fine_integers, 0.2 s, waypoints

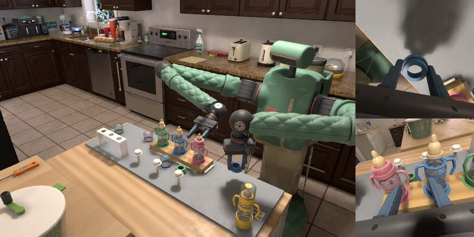R 693 -208 112, 96 0 -30, -1 -100 0, 53. L 726 26 78, 0 0 -100, 66 -75 0, 47. Base. Camera 1521 376 721, -69 -57 -45, -63 77 -1
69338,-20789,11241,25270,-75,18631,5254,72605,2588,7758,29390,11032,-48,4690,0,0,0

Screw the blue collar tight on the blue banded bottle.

69284,-24491,11211,25282,-74,18619,5254,72717,195,12228,29047,11933,-58,4177,2,8,4
